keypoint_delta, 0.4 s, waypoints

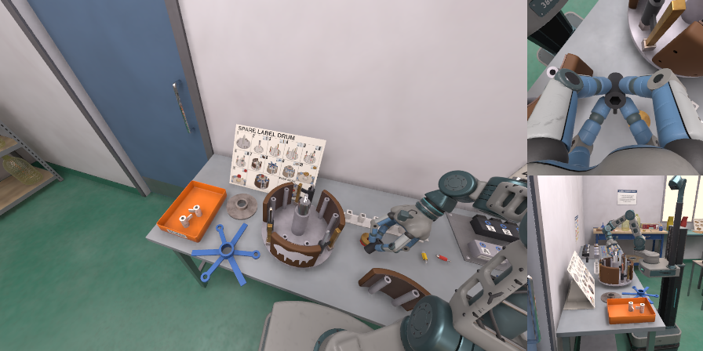R 369 586 278, -49 86 -16, 35 36 87, 20, tips 0 -19 156, 20 0 156, 0 19 156, -19 0 157. Base. Camera 739, 0 71 70, 100 0 0

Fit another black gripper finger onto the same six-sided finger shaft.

R342375497582543536574520513t500513494i480500489m500479488r521500488 B500500500
